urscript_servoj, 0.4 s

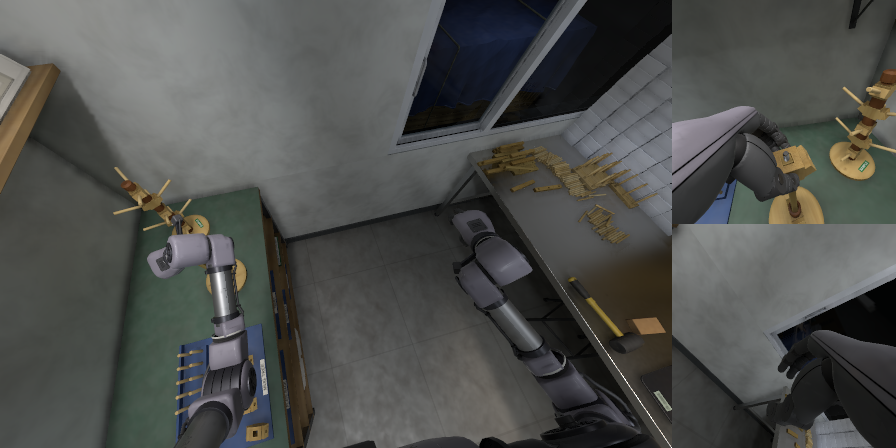R joints -20 40 130 0 -65 20, 418 -435 370, 19 -39 -90, 98 6 18, 43, tips 15 18 124, 23 76 125, 5 76 125, -11 40 66, -27 38 59. L joints 17 1 92 -41 -91 106, 535 404 342, 46 10 -88, 23 -97 1, 29, tips 15 -24 124, 22 -68 125, 5 -68 125, -12 -43 56, -28 -40 51. Torso joints 742. Base. Camera 221 -13 985, 43 -9 -90, -21 -98 0
servoj([-0.3470, 0.7022, 2.2689, 0.0052, -1.1373, 0.3521]) # right
rq_move(140) # right
set_thumb([0.015, 0.018, 0.124]) # right
set_index([0.023, 0.076, 0.125]) # right
set_middle([0.005, 0.076, 0.125]) # right
set_ring([-0.011, 0.040, 0.066]) # right
set_little([-0.027, 0.038, 0.059]) # right
servoj([0.2944, 0.0253, 1.6138, -0.7072, -1.5880, 1.8415]) # left
rq_move(178) # left
set_thumb([0.015, -0.024, 0.124]) # left
set_index([0.022, -0.068, 0.125]) # left
set_middle([0.005, -0.068, 0.125]) # left
set_ring([-0.012, -0.043, 0.056]) # left
set_little([-0.028, -0.040, 0.051]) # left
set_torso([0.742])
set_base([0.000, 0.000, 0.0000])

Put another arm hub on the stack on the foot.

servoj([-0.3457, 0.7012, 2.2686, 0.0054, -1.1373, 0.3511]) # right
set_ring([-0.011, 0.041, 0.065]) # right
servoj([0.2299, 0.0198, 1.3421, -0.7475, -1.3355, 2.0790]) # left
rq_move(218) # left
set_thumb([0.017, -0.042, 0.120]) # left
set_index([0.021, -0.057, 0.122]) # left
set_middle([0.005, -0.061, 0.122]) # left
set_little([-0.027, -0.040, 0.051]) # left
set_base([0.000, 0.000, 0.0002])
